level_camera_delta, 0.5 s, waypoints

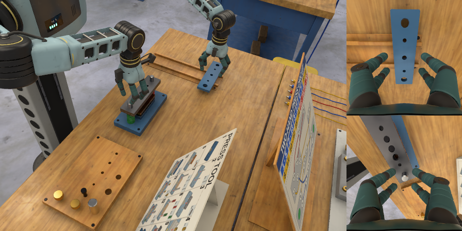R -89 654 670, 0 100 0, 65 0 -76, 32, tips 19 -24 131, 19 24 131, -19 24 131, -19 -24 131. L 222 740 939, 0 100 0, 91 0 -42, 66, tips 19 41 131, 19 -41 131, -19 -41 131, -19 41 131. Camera 803, 5 74 67, 100 -7 0

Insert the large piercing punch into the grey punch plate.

R449518382500590501485t500505500i500493499m500492499r500508499 L500500501500501500501i500499500m500499500r500500500
